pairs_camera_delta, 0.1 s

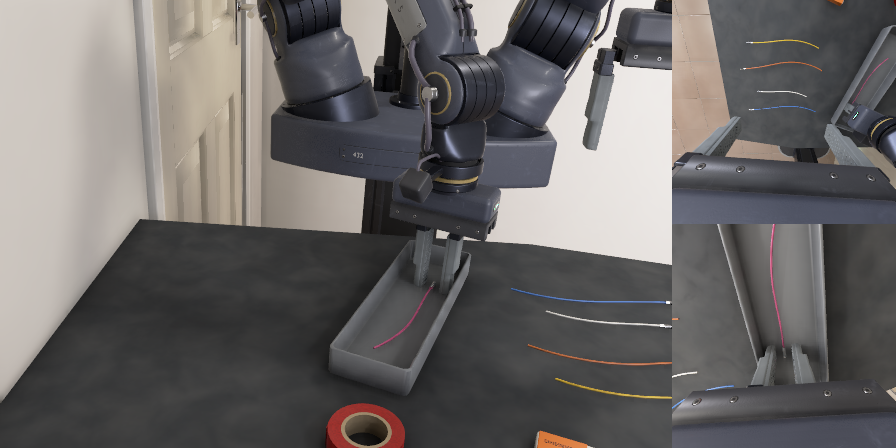R 115 64 740, -6 91 42, -89 -24 40, 20. L 315 -81 620, -6 90 42, -99 -11 9, 110. Camera 378, 6 -91 -42

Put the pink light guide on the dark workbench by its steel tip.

R: position x=+0 y=+1 z=+2 rotation rx=+0.3 ry=+0.0 rz=+0.1 grip=-20 | L: position x=+0 y=+0 z=+0 rotation rx=-0.1 ry=+0.0 rz=+0.0
